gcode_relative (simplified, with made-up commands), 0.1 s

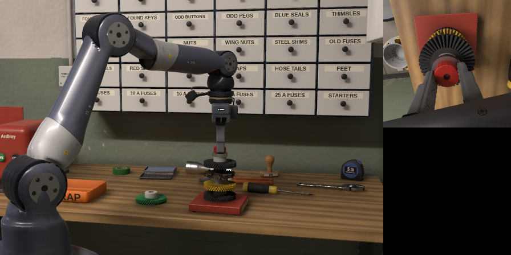R 516 -240 169, 0 0 -100, 91 41 0, 31. Camera -778 -781 406, 89 43 -13, 44 -90 0

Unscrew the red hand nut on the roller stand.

G91 G1 X0.0 Y0.0 Z0.0 A0.0 B0.0 C7.0 S0.0
